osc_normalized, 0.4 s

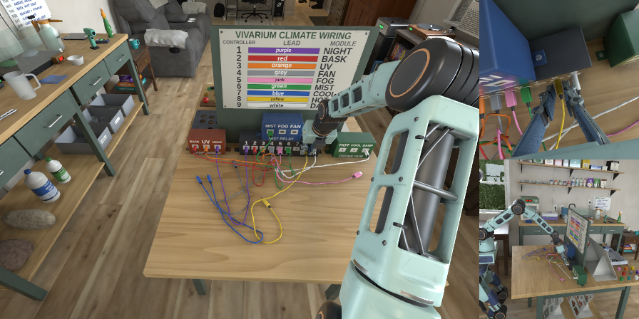R 686 -98 62, 42 1 -91, 1 -100 -1, 18. Base. Camera 2 138 669, 72 3 -70, 4 -100 0

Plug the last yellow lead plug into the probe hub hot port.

[-0.135, 0.040, 0.206, -0.001, 0.008, 0.035, 0.67, 0.000, 0.000, 0.000]
